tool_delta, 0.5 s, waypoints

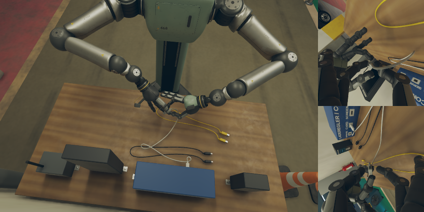R 48 765 379, 63 62 -47, -38 77 51, 24, tips 0 -22 145, 23 94 136, 0 19 147, -23 96 135. L 74 767 382, -86 50 -2, 36 60 -71, 9, tips 0 15 144, 23 -87 141, 0 -12 146, -23 -87 141. Base. Camera 1724, 2 88 47, 100 -2 0

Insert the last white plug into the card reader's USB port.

R503494446500500500498t500500500i500509492r500507494 L505505488497499500491t500477488i500500500m500536478r500500500 B500500500
